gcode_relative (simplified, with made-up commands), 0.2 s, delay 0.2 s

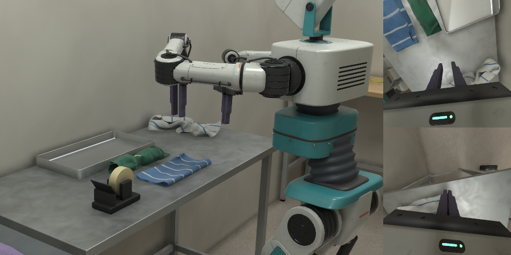R 537 -137 862, 0 3 -100, -99 15 0, 2. L 521 149 945, 0 -4 -100, 100 -1 0, 28. Base. Camera -838 1486 1446, 67 -69 -28, -71 -70 3

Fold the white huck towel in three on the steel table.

T1 G91 G1 X-0.4 Y-5.2 Z0.0 A0.0 B0.0 C0.0 S2.8
